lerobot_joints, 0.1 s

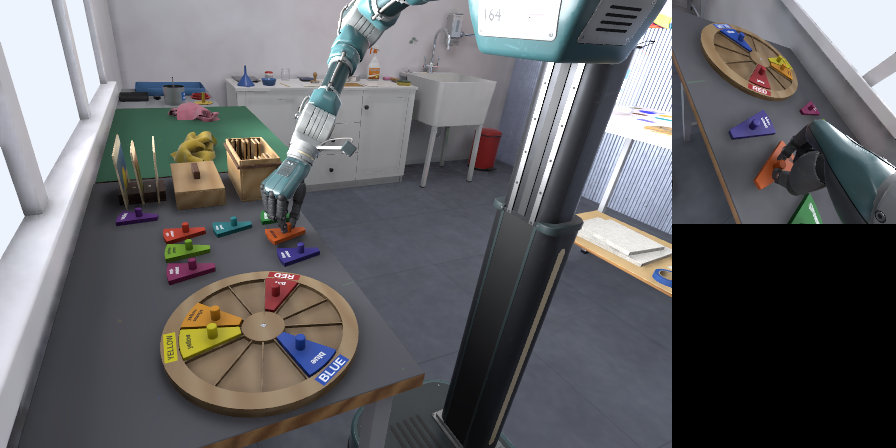R joints -9 73 -45 113 16 -20 39, 330 -257 31, 1 0 -100, 87 50 1, 2, tips 15 33 125, 16 58 126, 6 44 72, -10 40 64, -21 39 58. Torso joints 842. Base. Camera 573 451 425, -40 -79 -46, -90 42 6
{"j1.pos": -8.6, "j2.pos": 72.6, "j3.pos": -44.5, "j4.pos": 113.3, "j5.pos": 16.0, "j6.pos": -19.9, "j7.pos": 39.1, "grip.pos": 2, "thumb_x.pos": 15.1, "thumb_y.pos": 33.4, "thumb_z.pos": 124.6, "index_x.pos": 16.5, "index_y.pos": 57.6, "index_z.pos": 126.0, "middle_x.pos": 5.8, "middle_y.pos": 44.0, "middle_z.pos": 71.7, "ring_x.pos": -10.1, "ring_y.pos": 40.2, "ring_z.pos": 63.6, "little_x.pos": -21.0, "little_y.pos": 39.1, "little_z.pos": 57.7, "t1.pos": 841.8, "forward.pos": 0.0, "left.pos": 0.0, "turn_left.pos": 0.0}

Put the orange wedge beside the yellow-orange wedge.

{"j1.pos": -9.2, "j2.pos": 75.0, "j3.pos": -42.2, "j4.pos": 117.8, "j5.pos": 16.5, "j6.pos": -23.3, "j7.pos": 42.0, "grip.pos": 0, "thumb_x.pos": 16.1, "thumb_y.pos": 44.3, "thumb_z.pos": 121.7, "index_x.pos": 18.1, "index_y.pos": 47.0, "index_z.pos": 122.2, "middle_x.pos": 6.8, "middle_y.pos": 44.0, "middle_z.pos": 68.7, "ring_x.pos": -10.0, "ring_y.pos": 40.2, "ring_z.pos": 60.7, "little_x.pos": -20.2, "little_y.pos": 39.6, "little_z.pos": 55.3, "t1.pos": 841.8, "forward.pos": -0.1, "left.pos": -0.1, "turn_left.pos": 0.0}
